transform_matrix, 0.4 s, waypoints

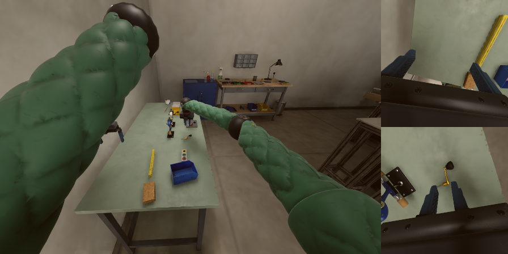R 1102 -112 146, 15 -6 -99, -36 -93 0, 27. L 815 375 240, 0 0 -100, 0 -100 0, 110. Camera 159 -13 716, 84 -11 -53, -13 -99 0
right matrix: 0.920 -0.361 0.149 1.102 -0.357 -0.932 -0.056 -0.112 0.160 -0.002 -0.987 0.146; gripper: 0.027
left matrix: 1.000 -0.001 -0.003 0.815 -0.001 -1.000 0.003 0.375 -0.003 -0.003 -1.000 0.240; gripper: 0.110

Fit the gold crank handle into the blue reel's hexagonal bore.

right matrix: 0.920 -0.361 0.149 1.101 -0.357 -0.932 -0.057 -0.112 0.160 -0.001 -0.987 0.106
left matrix: 1.000 -0.001 -0.002 0.814 -0.001 -1.000 0.002 0.375 -0.002 -0.002 -1.000 0.200
